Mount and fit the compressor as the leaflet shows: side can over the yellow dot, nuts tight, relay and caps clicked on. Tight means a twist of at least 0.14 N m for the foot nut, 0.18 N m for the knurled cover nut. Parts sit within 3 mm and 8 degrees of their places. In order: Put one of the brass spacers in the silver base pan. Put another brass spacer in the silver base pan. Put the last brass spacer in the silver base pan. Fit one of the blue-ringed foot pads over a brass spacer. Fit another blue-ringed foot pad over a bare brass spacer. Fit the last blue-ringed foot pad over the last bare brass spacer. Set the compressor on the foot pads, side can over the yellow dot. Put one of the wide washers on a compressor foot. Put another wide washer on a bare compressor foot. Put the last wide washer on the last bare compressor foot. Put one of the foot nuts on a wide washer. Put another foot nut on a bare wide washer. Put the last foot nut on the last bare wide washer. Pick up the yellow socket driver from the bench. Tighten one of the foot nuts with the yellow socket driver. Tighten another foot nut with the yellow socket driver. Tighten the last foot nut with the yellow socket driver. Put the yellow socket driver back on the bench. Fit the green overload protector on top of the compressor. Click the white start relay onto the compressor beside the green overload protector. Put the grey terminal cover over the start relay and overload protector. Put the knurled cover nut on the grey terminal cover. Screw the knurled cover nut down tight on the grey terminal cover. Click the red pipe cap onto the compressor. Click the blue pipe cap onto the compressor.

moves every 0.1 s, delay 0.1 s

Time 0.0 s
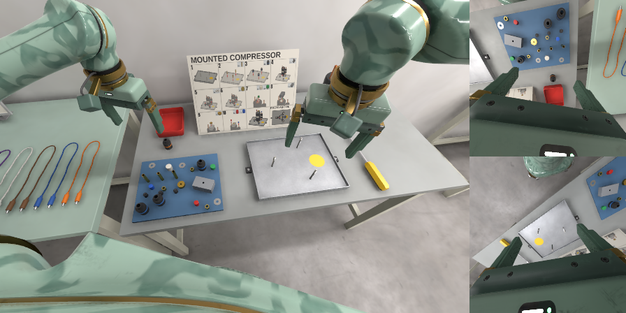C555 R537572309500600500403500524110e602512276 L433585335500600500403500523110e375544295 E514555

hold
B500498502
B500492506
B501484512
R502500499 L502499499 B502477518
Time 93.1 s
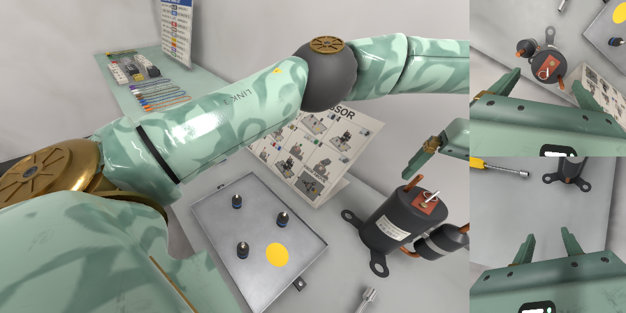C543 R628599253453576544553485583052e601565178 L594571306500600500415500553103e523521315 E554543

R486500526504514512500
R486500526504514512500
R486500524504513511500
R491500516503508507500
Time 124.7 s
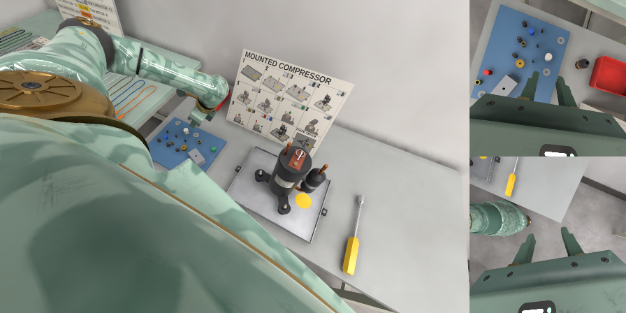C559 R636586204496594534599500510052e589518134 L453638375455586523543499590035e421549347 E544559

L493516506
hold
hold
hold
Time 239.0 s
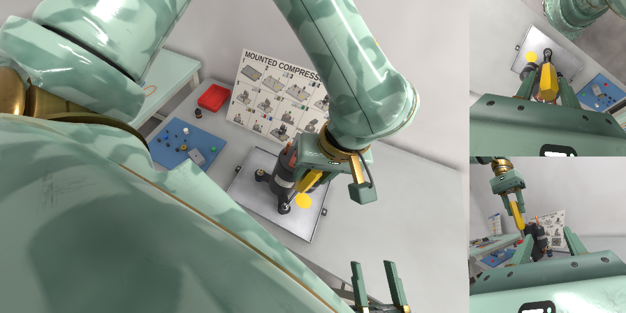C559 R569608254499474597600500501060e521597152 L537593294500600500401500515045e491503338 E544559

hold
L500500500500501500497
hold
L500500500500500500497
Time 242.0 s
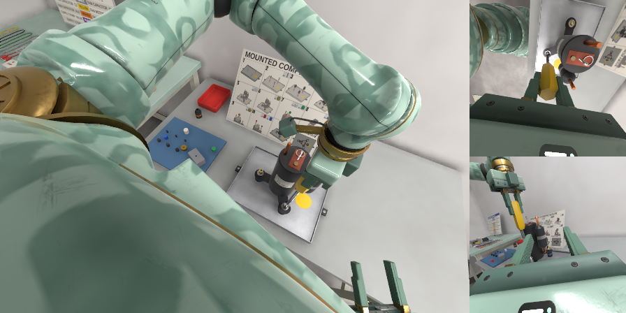C559 R569608254499474597600500501060e521597152 L537593294500600500563500578028e488523346 E544559

L500500499500558500500
L500500500500558500500
L500500500500557500500
L500500499500557500500
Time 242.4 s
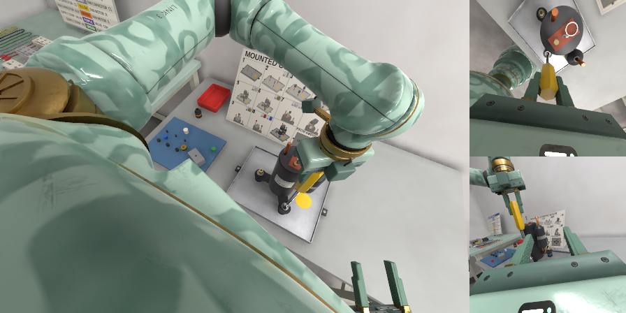C559 R569608254499474597600500501060e521597152 L537593294500600500600500505028e487531346 E544559

L500500499500558500500e498522500
L500500499500557500500
L500500500500557500500
L500500500500557500500
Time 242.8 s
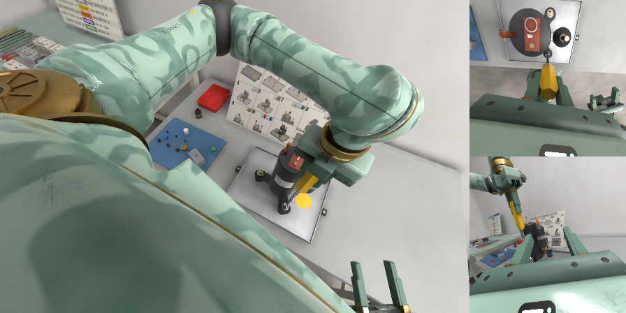C559 R569608254499474597600500501060e521597152 L537593294500600501571501430028e487539346 E544559

L500500500500558500500e498522498
L499500500500558500500
L499500500500557500500
L500500500500557500500e500521494
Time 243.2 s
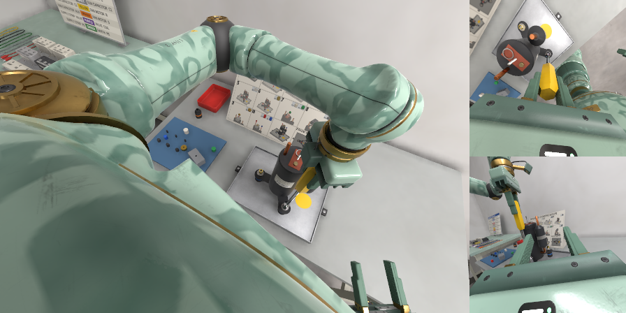C559 R569608254499474597600500501060e521597152 L537593294500600500505500400028e487547345 E544559

L500500499500558500500
L500500500500558500500
L500500500500557500500e501520492
L501500500501557500500
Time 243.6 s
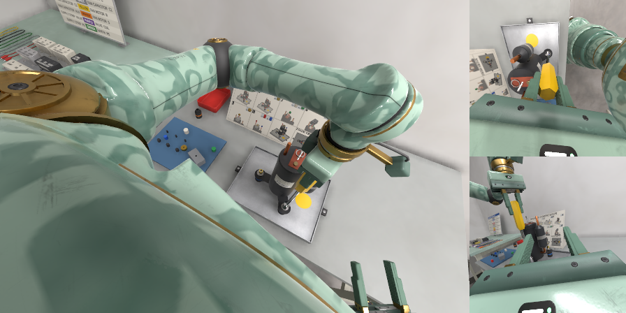C559 R569608254499474597600500501060e521597152 L536593294500600500422500437028e486556343 E544559

L501500499501558500500
L501499500500554499500e500518491
L500500500500534499500
L500500500500513499500
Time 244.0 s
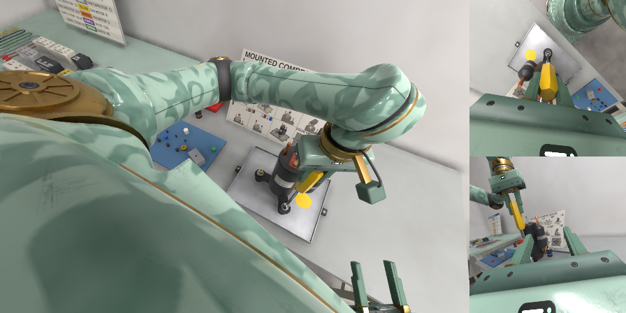C559 R569608254499474597600500501060e521597152 L537593294499600500400499510029e487563340 E544559

hold
hold
L500500499500500499517
hold
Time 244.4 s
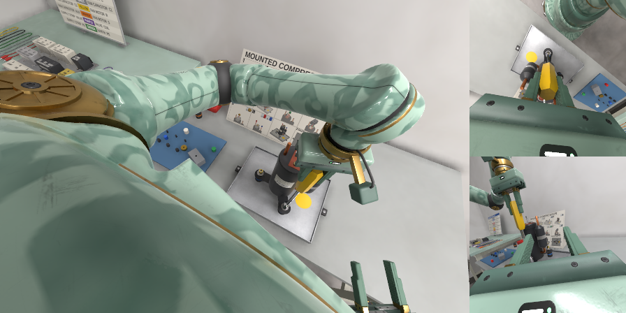C559 R569608254499474597600500501060e521597152 L537593294499600500401499515028e487564339 E544559

hold
L500499500
L500499500500496500500
L500499500500478500500
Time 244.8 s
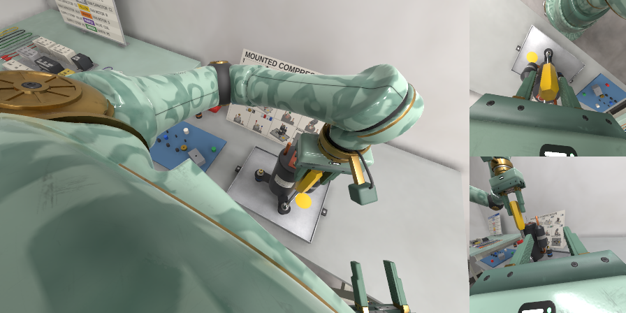C559 R569608254499474597600500501060e521597152 L537593294500600500401500514045e487565339 E544559

L500500500500458500500e499488506
L500500500500448500500
L499500500499446500500
L499500500499446499500e498484508
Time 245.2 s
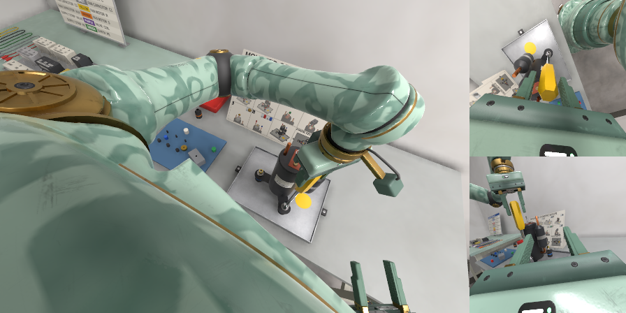C559 R569609254499474597600500501060e522597152 L537593294500600501410500457045e487560341 E544559

L500499500500446499500
L500499500500447500500
L500499500500446500500e500482505
L499500500500446500500
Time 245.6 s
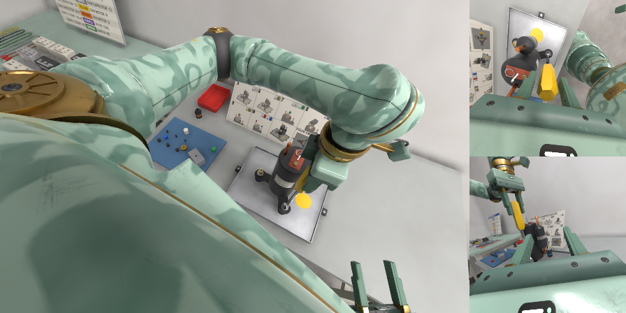C559 R569608254499474597600500501060e521597152 L537593294500600500467500405045e487552344 E544559

L499500500500447499500
L500499500500446499500
L500499500500446500500e500483503
L499499500499446500500
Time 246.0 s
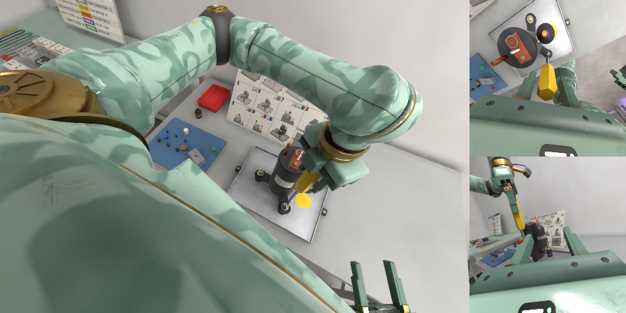C559 R569608254499474597600500501060e521597152 L537593294500600501544500410045e487544346 E544559

L499500500500446500500
L500500500500447500500
L500499500500447500500e502484500
L500499500500446499500
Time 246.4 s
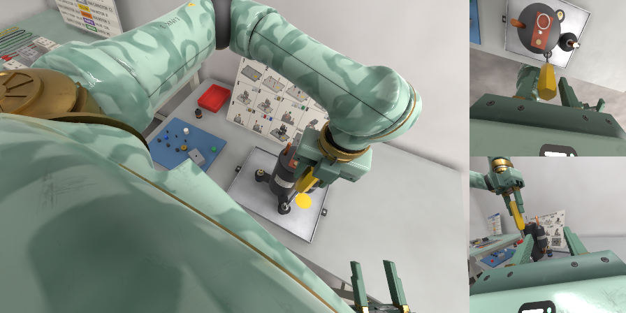C559 R569608254499474597600500501060e521597152 L537593294500600500594500467045e487536347 E544559

L499500500500446499500
L499499500500446500500
L500499499500446500500
L500500500500446500500
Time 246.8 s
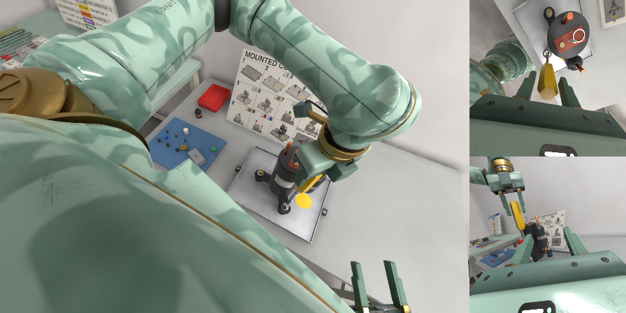C559 R569608254499474597600500501060e521597152 L537593294500600500590500544045e487528346 E544559

L500500500500446500500e501485498
L499499500499446500500
L499499500500446500500
L500500500500446500500
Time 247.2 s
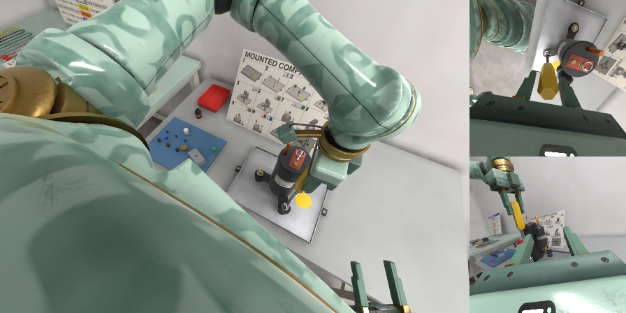C559 R569608254499474597600500501060e521597152 L537593294500600500532500595045e488521345 E544559

L500500499500446499500
L500499500500447499500
L499499500500447500500e502484494
L500500500500446500500
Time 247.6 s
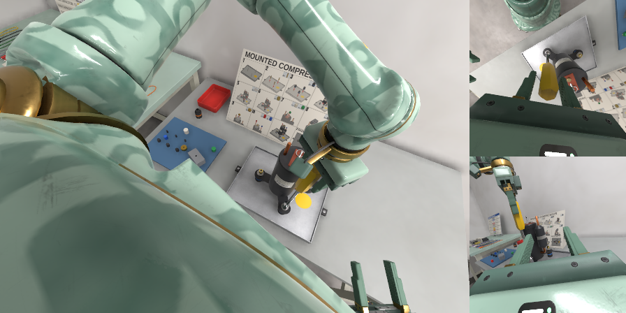C559 R569608254499474597600500501060e521597152 L537593294500600500456500590045e489513343 E544559

L500500500500446500500
L500499500500446499500
L499499500500450499500
L499499499500468500500
